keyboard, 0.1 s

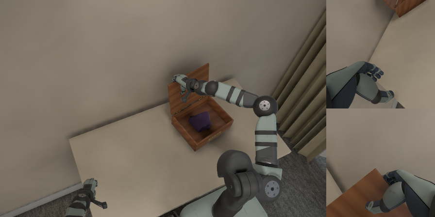R 103 1097 855, -17 96 23, -56 -29 78, 57, tips 13 5 104, 17 75 105, 3 74 105, -10 74 102. L -280 1254 370, -1 100 1, 5 1 -100, 45, tips 13 -10 104, 17 -68 105, 4 -68 105, -11 -68 102. Base. Camera 1375, 2 83 55, 100 -3 0

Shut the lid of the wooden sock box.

R> d13 s17 i1 j1 x1
